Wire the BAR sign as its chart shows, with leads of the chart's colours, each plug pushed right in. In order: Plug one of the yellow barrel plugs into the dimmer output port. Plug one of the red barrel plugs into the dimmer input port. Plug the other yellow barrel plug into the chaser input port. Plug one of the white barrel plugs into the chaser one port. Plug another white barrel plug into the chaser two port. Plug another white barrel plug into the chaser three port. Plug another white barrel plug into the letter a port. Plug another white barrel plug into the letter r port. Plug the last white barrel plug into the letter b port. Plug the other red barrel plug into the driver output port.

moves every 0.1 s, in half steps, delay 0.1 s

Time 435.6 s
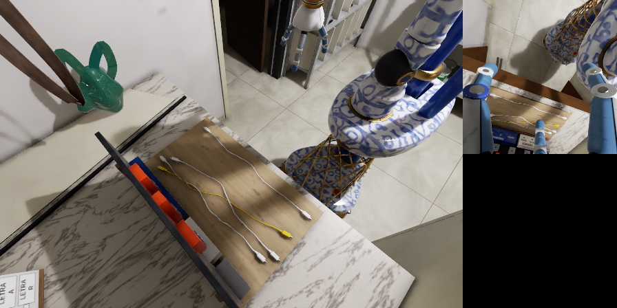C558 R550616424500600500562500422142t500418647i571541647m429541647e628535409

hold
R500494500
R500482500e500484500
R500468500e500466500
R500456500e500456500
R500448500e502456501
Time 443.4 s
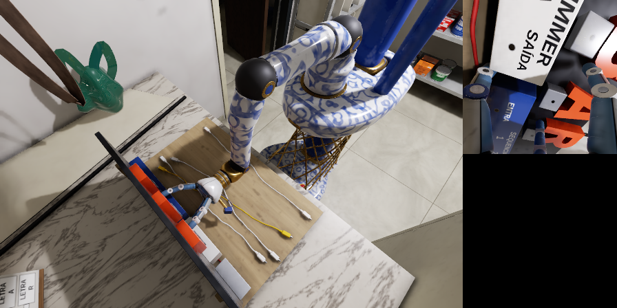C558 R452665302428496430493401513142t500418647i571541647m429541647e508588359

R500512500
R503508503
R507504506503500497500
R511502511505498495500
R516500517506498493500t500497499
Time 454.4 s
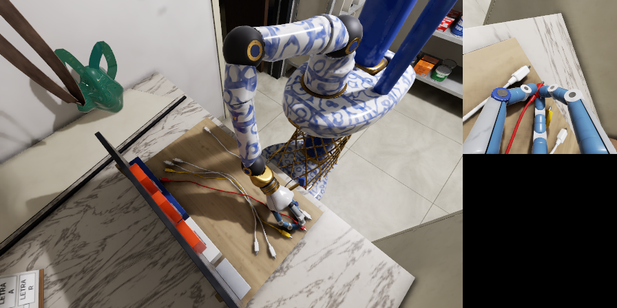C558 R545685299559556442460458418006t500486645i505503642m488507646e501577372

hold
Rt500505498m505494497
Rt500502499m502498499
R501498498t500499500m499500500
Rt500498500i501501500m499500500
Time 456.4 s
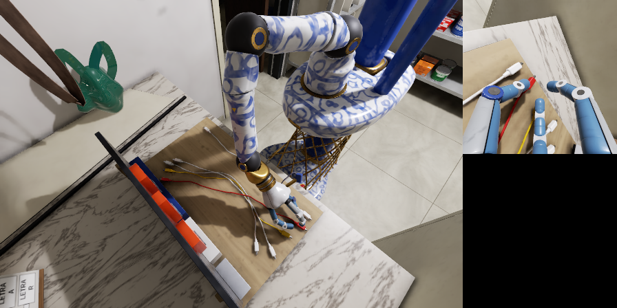C558 R540677299560556443461458418031t500474647i519511646m480511647e503570372

R431500493501494502500
R438502493501494502500
R455502496
R472502496502498501500
R486500498
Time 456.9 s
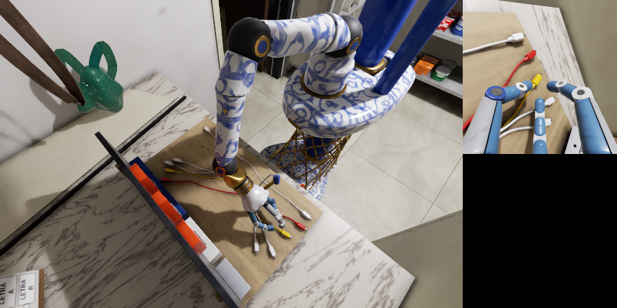C558 R525677298562558447466459415028t500477647i519511646m480511647e504571370

hold
hold
R505500495499496502500
R511504489499492502500
R522508481500486500500
R527510477500482500500
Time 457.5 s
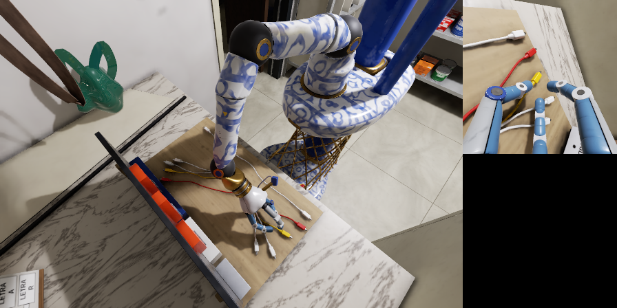C558 R525678297563559449469459414028t500477647i519511646m480511647e505572367

R527518477500482500500
R522522481500486500500
R513524489
R503522497
R500512500
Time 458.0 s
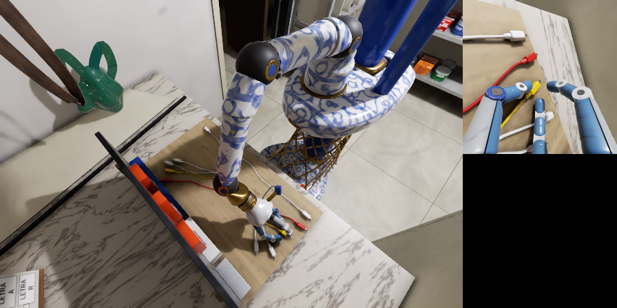C558 R531683292570558458481459411028t500478647i519511646m480511647e509579360

hold
hold
R501504502500498500500t500502500i498499500m503498499
R503506505t500508500i493496500m508495500
Rt500504500i497498500m504497499
R502506501t500506498i492495496m509494496
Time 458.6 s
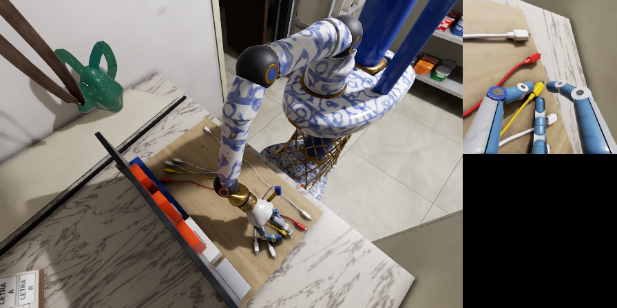C558 R531684292570558459481459411022t500482646i517510647m484510647e509581360

R500504500t500512494i484490491m516490491e494504507
Rt500515492i481489488m519488488
R496494499499504502500t500514493i486492492m516488490
R491484502499510502500t500511495i494496497m512489492
R484470504500518500500t500508496i498499499m510490493
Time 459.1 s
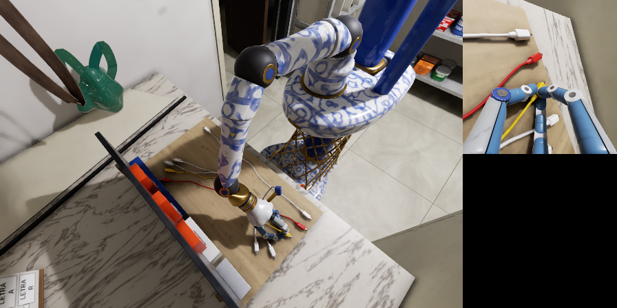C558 R531685292569559458481459411004t500487645i504503641m490508645e508581361

R478460504500524500500m510489493
R474456505500532500500t500508496
R474456505498536499500
R474466505498538499500
R476476506498538501500i499499500m510488493
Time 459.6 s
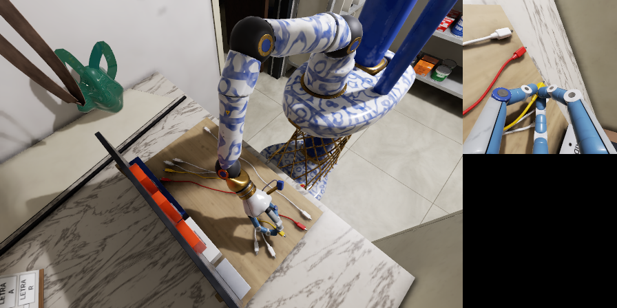C558 R525675293557559442459459418004t500487645i504502641m489508645e505569369

R477484506498538501500e475486559
R477490506498538501500t500509496i498499499m510487492
R479496507498538501500
R481498507498538501500m510487492e471518558
R481498507496536501500t500511494i496498497m512486490e487504530
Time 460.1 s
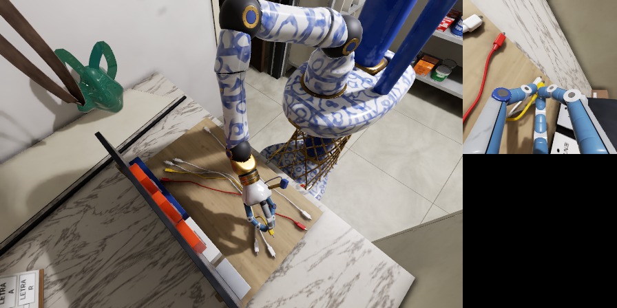C558 R518671294532558425434457438005t500487645i504502641m489508646e499566385

R481500507496536501500t500510495i498499499m510486492
R480500505498538501500t500509495i499500500m509487492
R478500504498540501500t500511495i497499499m511486491
R476500504497540503500t500512493i496498497m512484489
R474500503497540503500t500514493i494497496m514483488
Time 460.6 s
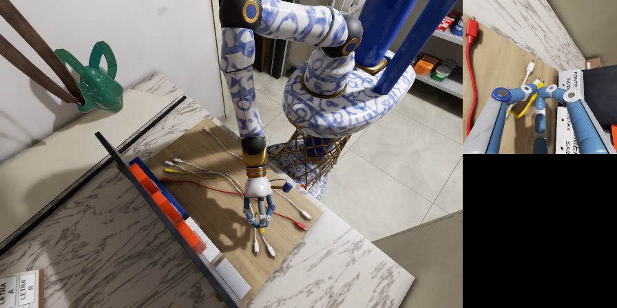C558 R512671295505556417417456465004t500487645i504502641m489507646e501563384

R472498503497540503500
R468498503496540505500
R461498506498540506500i496498498
R450498507498540508500
R433500508495540509500
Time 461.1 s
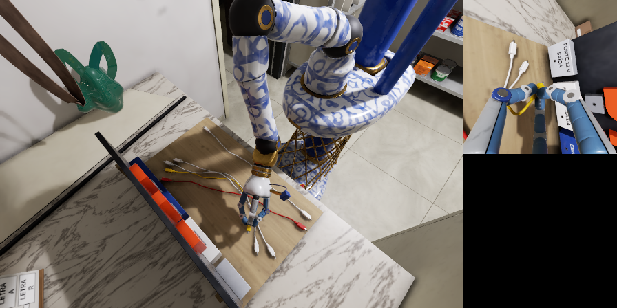C558 R503671297473555421412453497003t500487646i502501640m489507645e506561374

R418502510495538509500t499515491i497498498
R416506510497538510500
R421510509499538510500
R434514506500536506500t499514492i498498499m515483487
R449514504499532504500
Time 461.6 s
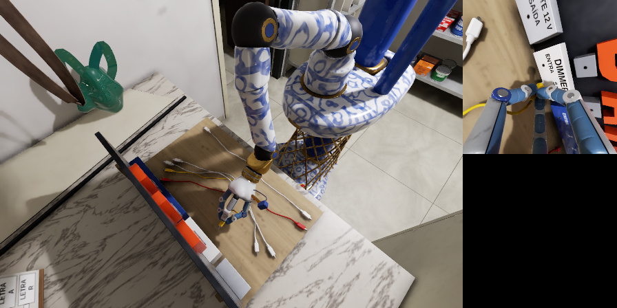C558 R482673300444550434420446527003t500487645i502501640m488507645e507565369

R466510501499524504500
R479506500499514502500
R488502499t499512493i502501501m512484489
R496500499500502500500t499510495i505502503m510487492
Rt499511495
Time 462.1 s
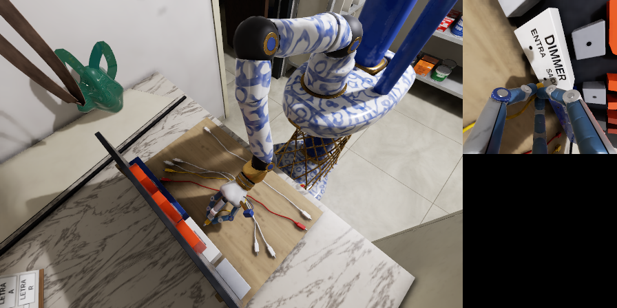C558 R473675302432549445427445541004t500486645i503501641m488506645e508569366

Ri497498498m511488492
Rt499507497i499500499m507493495
hold
Ri504503503m505492496
Ri501501501m507492496
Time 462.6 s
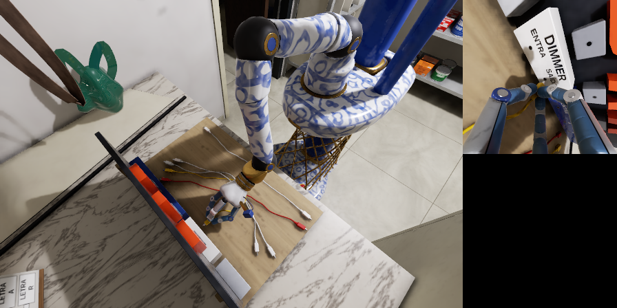C558 R473675302432549446427445541005t500486646i504502642m489507646e508569366

R496500499
R492500498502500499500
R491502495
R491500495502500499500
R491502495503498497500
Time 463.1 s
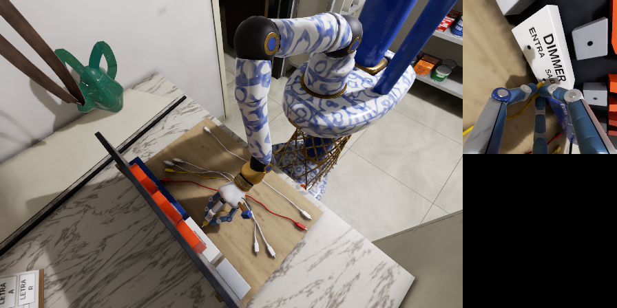C558 R472676301432550446427445540007t500486646i506503643m488508646e508569366

R491502495
R491502495500500500500
R492502498
R493500496
R493498494t500508496i498499498m508490494
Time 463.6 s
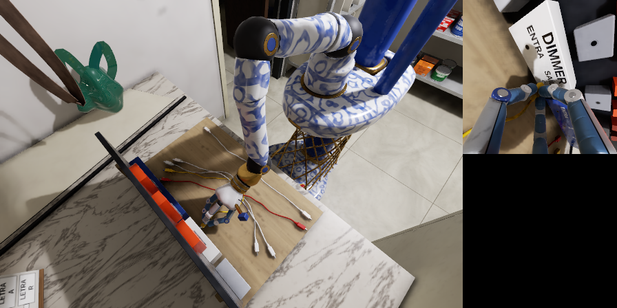C558 R470676300433552446426445539006t500486646i506503643m489508646e508569366

R496498493t499510495i496498497m510489492
Rt499511494i494497496m512488491
Rt499512494m512487490
Rt499513493i494496496m514485489
Rt499514493i493496496m515485489
R494500498495500495500t499514493
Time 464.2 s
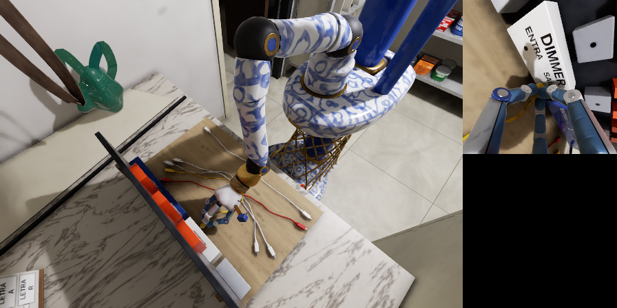C558 R470676299433552446426445539004t500487645i503502641m489507645e508569366

R492500498485500485500t499514493
R488500497479500479500
R488502497475500476500
R487504494475500476500
R485504494475500476500
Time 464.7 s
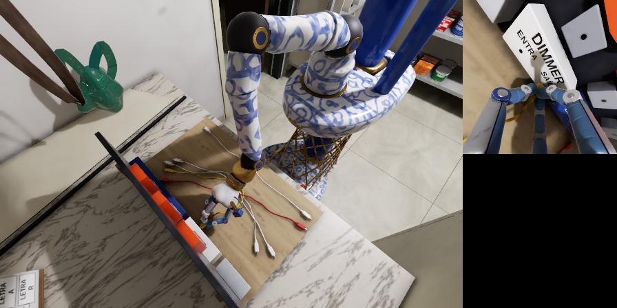C558 R469676299440553440420461546004t500487645i503502640m488506645e503570373

R485502494475500478500
R486504492475500478500
R488504492480498482500
R491502493490498491500
R491504493
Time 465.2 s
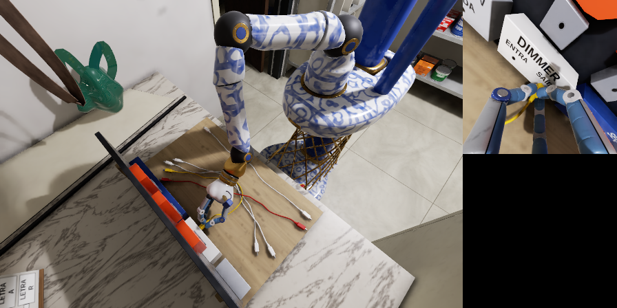C558 R467676299450550429415488551004t500486645i502501640m488506645e495576386

hold
hold
R497502497
R502500501
Rt499514492i494496495m515487489
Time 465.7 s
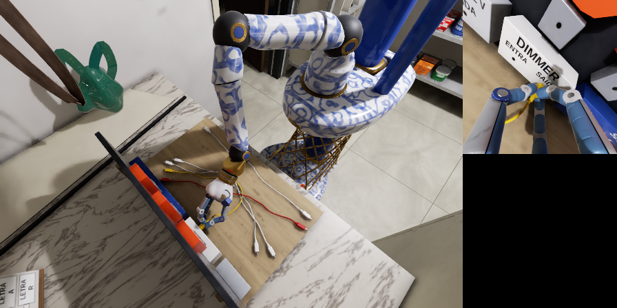C558 R467676299451550428414489551004t500486645i503501641m488506645e494576388

hold
Rt499513493i496497497m513488491
Rt499510495i501499500m510490494
Rt499508496i500499500m507492495
Rt500503499m503497499
Rt500499500i500501500m499500500
Rt500499500i501501500
Rt500498499i502501500m498500499
Rt500498499i503501500m498501499
Rt500495500i507504502m496502500
Rt500495501i510506504m495503501
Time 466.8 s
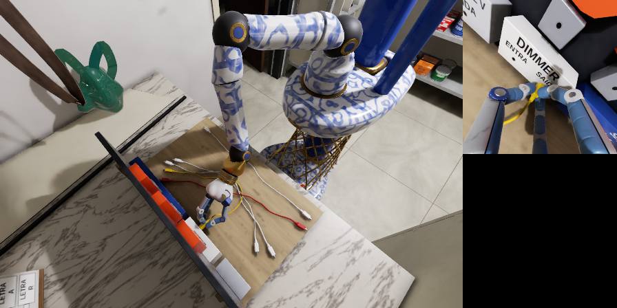C558 R467676299451549428415489551009t500483645i505502640m486508645e494576388

R500500500i510506504m496502501
Ri508505504
Ri505503503
Ri503502502
R503498503i502501501
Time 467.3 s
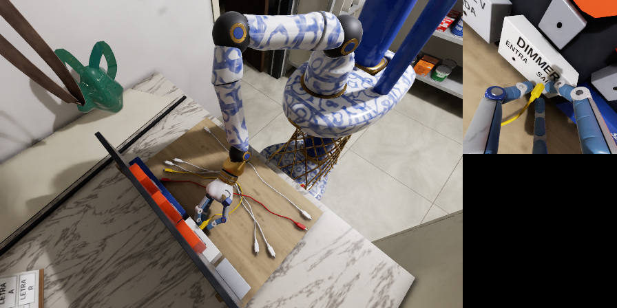C558 R467676299451549428415489551025t500479646i517510646m482511646e494577388

R508488508
R511478513500502500500i501501500
R507468527506506502500
R499464541511512505500
R478474548519518507500
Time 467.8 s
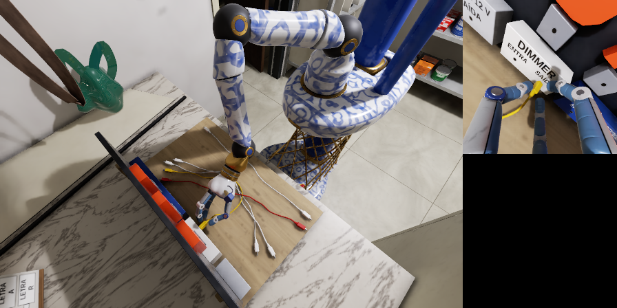C558 R469672302449550430416488552027t500479646i519511647m481511646e496571389

R459490551524524511500
R449500550526526511500
R446502553528528512500
R446502553524532509500
R446500553519536507500
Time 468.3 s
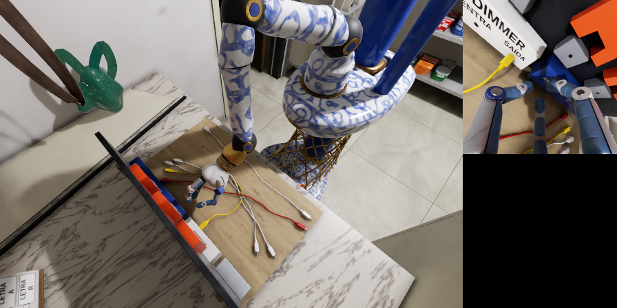C558 R459670316433557453429469563027t500478646i519511647m481511646e502561383

R446502551513538504500
R449504550510540503500
R451506549506542502500
R452510547502540501500
R457518542502536501500
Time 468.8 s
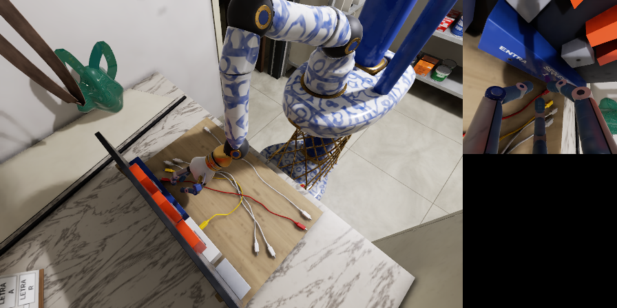C558 R445671331420559484455460579027t500478646i519511647m481511646e505561376

R463528535502532501500
R473528523500524500500
R483522516500516500500
R493512509
hold
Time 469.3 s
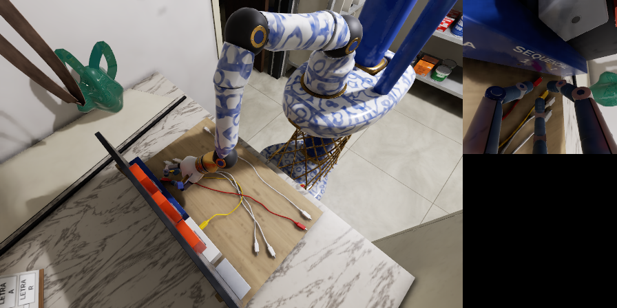C558 R436677340419559505476459588027t500478646i519511647m481511646e503569373

hold
hold
R492504500500502500500
R483506501500506500500
R471510500500510500500
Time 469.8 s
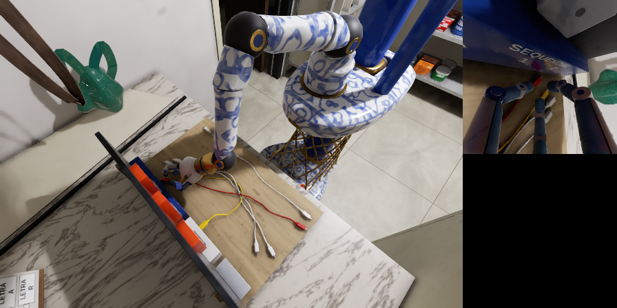C558 R434678340419559507478459589027t500478646i519511647m481511646e503570373

R463514500500512500500
R469520500500508500500
R481524501499504502500
R492522500499502502500
R496518499
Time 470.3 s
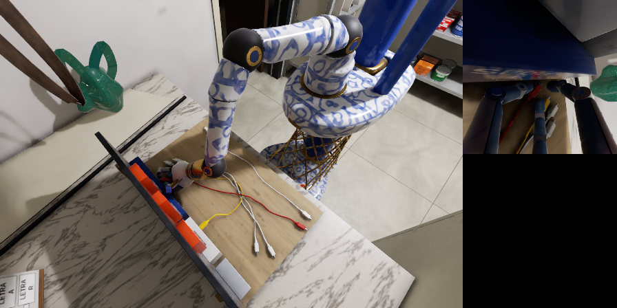C558 R428683341420558513484459590027t500478646i519511647m481511646e501578371

R498510499
hold
Rt500499501
hold
Rt500501501i498498500m501499501
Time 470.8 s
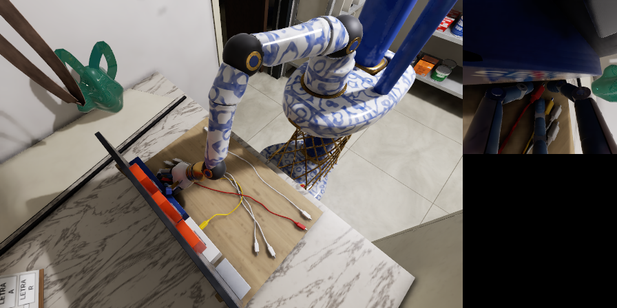C558 R427685340420558513485459590026t500479646i519511647m481511646e501580371

R500504506501498498500t500506501i493496500m506496501
R502508509501496498500t500506500i495497500m505497500
R500508508500496500500t500507497i491495496m509495496
R499506504t500513494i484491491m516491491
Rt500516492i481489488m520488488
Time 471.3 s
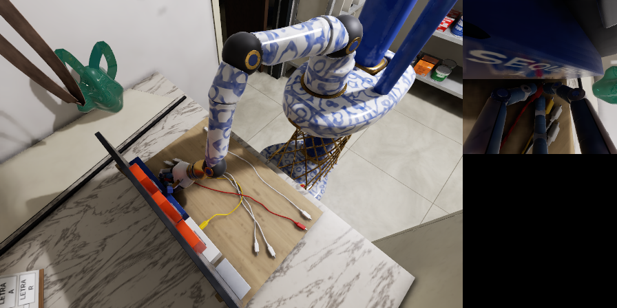C558 R427686341419558510482460590011t500486645i511506645m488508646e500580372

R501502502t500514493m517488489
R508492500500498500500t500510495i492495495m514489491
R515478498501494502500t500512494i490494494m516488489
R528458495501490504500t500511495i493495496m514489491e506460508
R540444490500486508500t500508496i496497498m511490493
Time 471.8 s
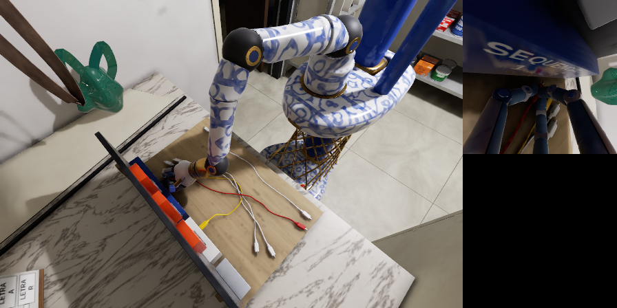C558 R429683341418557508480459589004t500488645i504502641m489509646e501578372

R556444476501482513500t500509495i495497497m512490492
R570452459502480515500t500511494i493496495m514489490
R578472445501478517500t500512494i491495494m516488489
R580488437501478519500t500513493i490494493m517487488
R584498432501476517500
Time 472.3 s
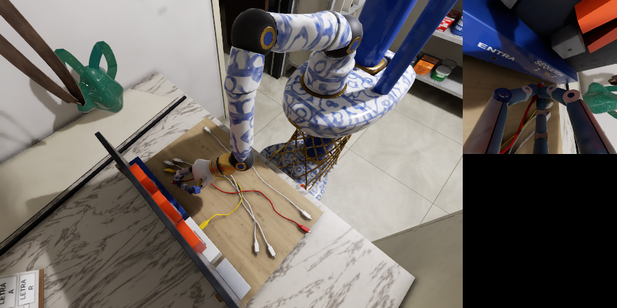C558 R446671331412546493470455584004t500488645i503502642m489509646e506567369

R584500432502472515500
R581502433504468509500
R576502436503464503500e522502475
R570502443504464499500t500511495i494496496m514489491e514496487
R565502446505462495500t500512493i492495494m516488489
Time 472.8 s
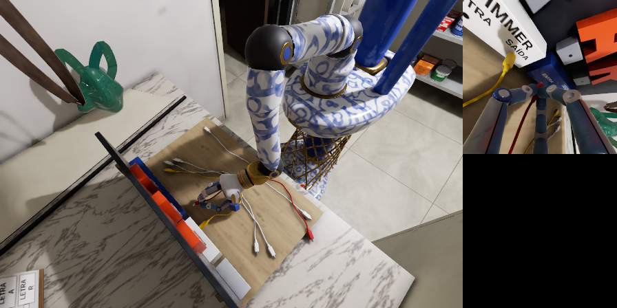C558 R468671312414539469451450572004t500488645i503502642m489509646e514569358

R560506442506462493500t500513493i491494493m517487488
R557510439506464493500
R546516438507468491500
R536518439508474492500
R524516453506482493500
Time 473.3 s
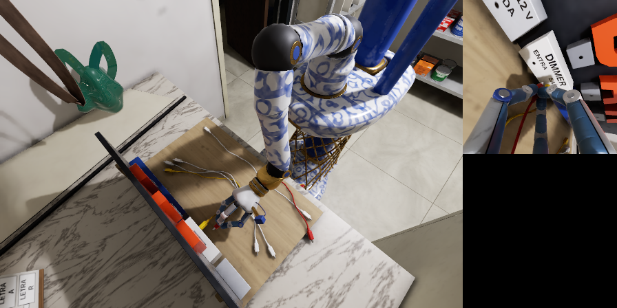C558 R483674296429547447429450550004t500488645i503502641m489509646e517568356

R513512468503488497500
R504506485
R501500496501498498500t500508496i497498498m511491493
hold
hold
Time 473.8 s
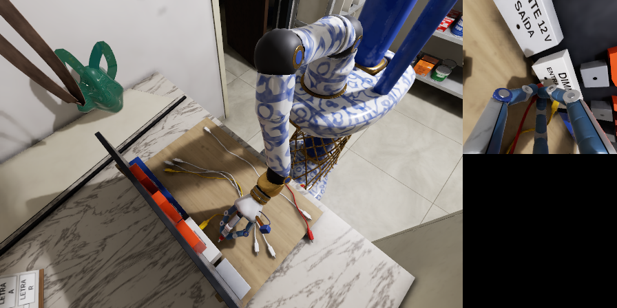C558 R485676290435550443425451543004t500488645i504502642m489509646e518569354

hold
R499500498499500502500
R495500495497502503500
R494502492494506507500
R494502492492506508500
R495500495494506507500
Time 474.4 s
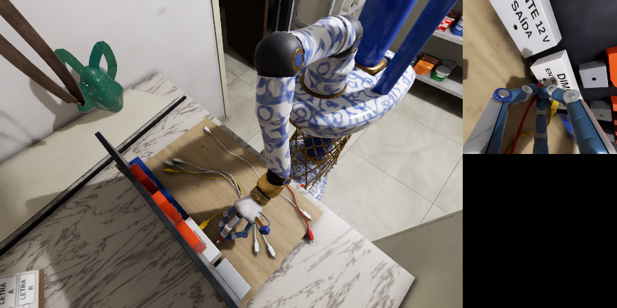C558 R485676289432547443427450546004t500488645i504502642m489509646e518571353

R495500496495504505500
R495502496
R493502496
R493502496
R492502498
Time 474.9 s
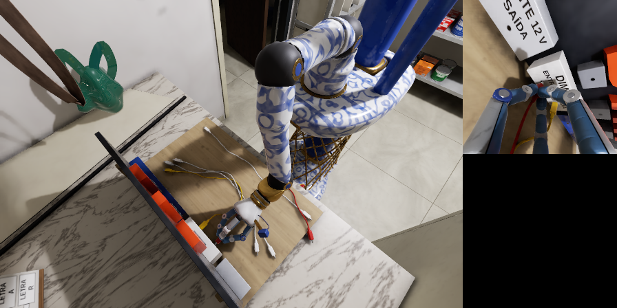C558 R483676287429542443430449550004t500488645i504502642m489509646e519574351

R493500496
R493498494t500510495i494497497m513489491
Rt500512494i493496496m515488490
Rt500513493i491495494m517487488
hold
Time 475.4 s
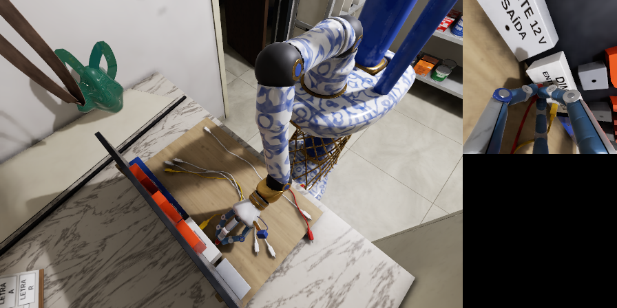C558 R482677287429542443430449550004t500488645i503502641m489509646e518574351

hold
R493498496490500491500
R489498495480500482500
R487498496477500477500
R487500496477500477500
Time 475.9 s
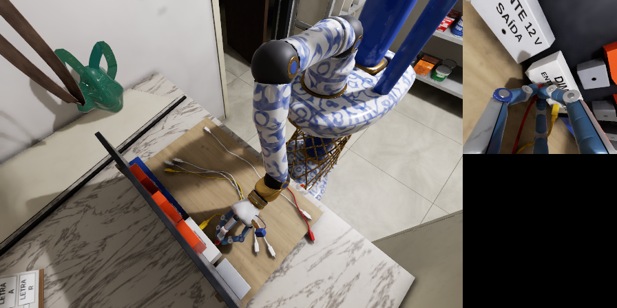C558 R482676286432543440427457553003t500488645i503502641m489509645e516574354

R487500494475500478500
R485502494475500478500
R483502493475500476500
R484502491477498479500i493495496m517487488
R488502492485498485500
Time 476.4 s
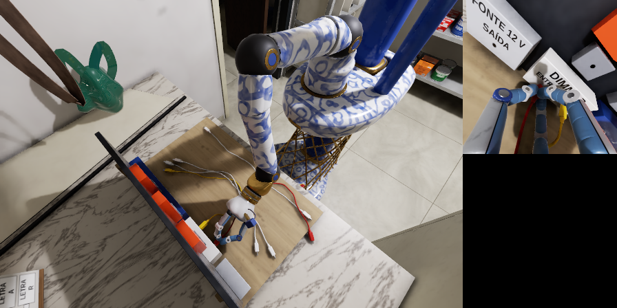C558 R480676286441542432421486560003t500488645i503502641m489509645e507576363

hold
R491500493498500499500
hold
R493500494
R497500497
R500498500
